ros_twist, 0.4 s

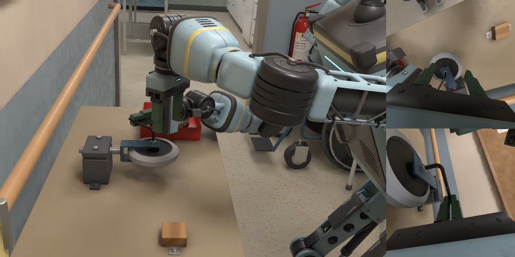R 650 -10 128, 81 59 1, -1 0 100, 6. L 572 81 168, 0 0 -100, 55 83 1, 70. Base. Camera 588 983 580, -8 -90 -43, -100 6 6

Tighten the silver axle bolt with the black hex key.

right_twist: {linear: {x: 0.007, y: 0.006, z: 0.001}, angular: {x: 0.01, y: -0.01, z: 0.12}}
right_gripper: {position: 0.000}
left_twist: {linear: {x: 0.000, y: 0.000, z: 0.000}, angular: {x: 0.00, y: 0.00, z: 0.00}}
left_gripper: {position: 0.070}
cmd_vel: {linear: {x: 0.000, y: 0.000}, angular: {z: 0.000}}
